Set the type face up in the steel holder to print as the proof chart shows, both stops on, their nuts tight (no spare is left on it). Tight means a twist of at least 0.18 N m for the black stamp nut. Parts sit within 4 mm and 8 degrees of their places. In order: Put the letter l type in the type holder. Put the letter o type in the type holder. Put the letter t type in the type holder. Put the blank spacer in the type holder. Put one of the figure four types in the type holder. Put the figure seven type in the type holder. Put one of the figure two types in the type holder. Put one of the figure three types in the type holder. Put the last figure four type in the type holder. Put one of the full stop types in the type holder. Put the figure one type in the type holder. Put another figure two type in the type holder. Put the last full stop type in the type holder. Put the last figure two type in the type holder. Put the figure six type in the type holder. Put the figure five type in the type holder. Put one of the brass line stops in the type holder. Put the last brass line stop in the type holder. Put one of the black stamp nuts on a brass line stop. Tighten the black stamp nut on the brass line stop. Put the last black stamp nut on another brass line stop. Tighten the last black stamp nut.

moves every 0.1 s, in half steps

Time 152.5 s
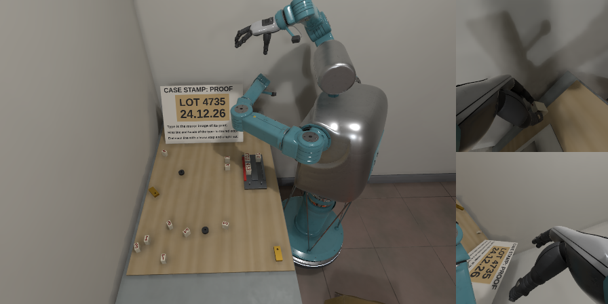C546 R522600487471589535405470497096t515488623i521606624m504606625e595595526 L529702537477597492510494401010t515470624i515435625m507456567e511656451

L530484390480536496500
L516498375487556500500
L509502371494568500500
L506504368498572501500
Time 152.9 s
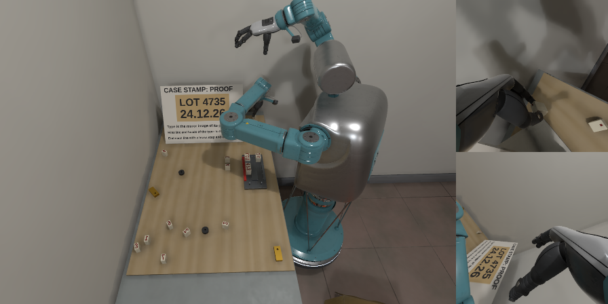C546 R522600487471589535405470497096t515488623i521606624m504606625e595595526 L533700513473596492475485404010t515470624i515435625m507456567e500655433

L506506368498572501500
L504506368498572501500
L504506368498572501500e482504371
L503506367498572501500
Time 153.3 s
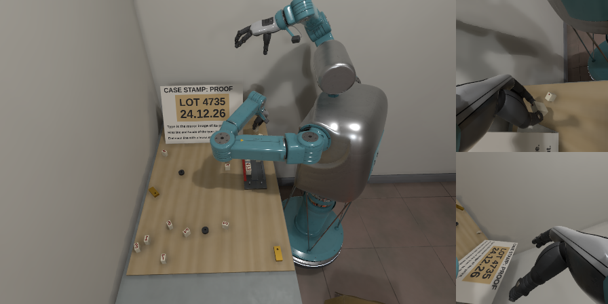C546 R522600487471589535405470496096t515488623i521606624m504606625e595595526 L533701486471596507431484430010t515470624i515435625m507456567e493657406

L503504367498572501500
L502506369498572501500
L502508377497568499500
L502512390497562499500
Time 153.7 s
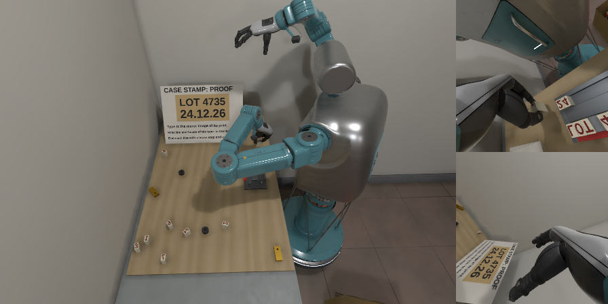C546 R522600487471589535405470496096t515488623i521606624m504606625e595595526 L534702459477595520405483472010t515470624i515435625m507456567e495658381

L502520415500548500500
L501530445500532500500
L501530470497518499500
L500522487
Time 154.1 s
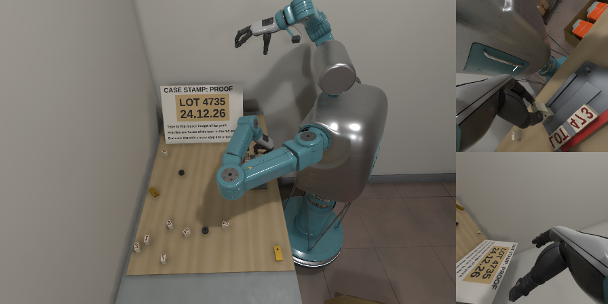C546 R522600487471589535405470497096t515488623i521606624m504606625e595595526 L535707447483595526401483498010t515470624i515435625m507456567e500660370

L499514496
hold
hold
hold
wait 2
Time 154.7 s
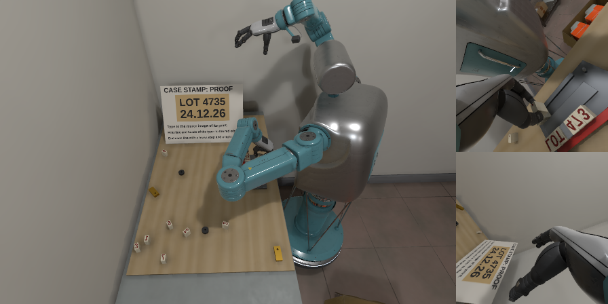C546 R522600487471589535405470497096t515488623i521606624m504606625e595595526 L535709446483595525401483498010t515470624i515435625m507456567e500661369

L498512501503498501500
L497524503504496501500
L499530503504498499500
L499530503
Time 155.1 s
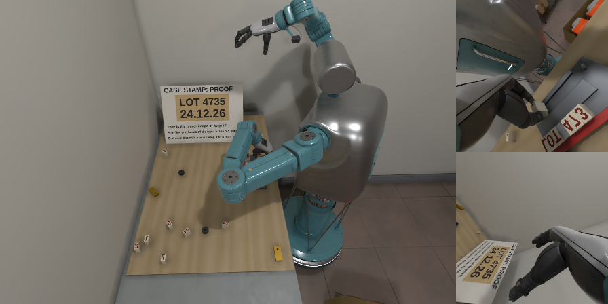C546 R522600487471589535405470497096t515488623i521606624m504606625e595595526 L534713447483595527401483496010t515470624i515435625m507456567e501663368

L501524502
L501514502
L504506501
L504502501499500498500
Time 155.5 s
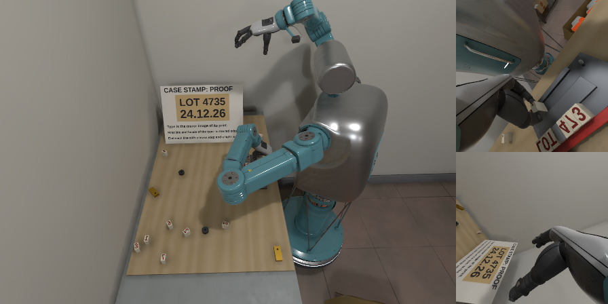C546 R522600487471589535405470497096t515488623i521606624m504606625e595595526 L534716447483595527401483496010t515470624i515435625m507456567e501664369

L501502502500500487500
L492502502501500477500e504498492
L489504504501500477500
L489504506500500481500
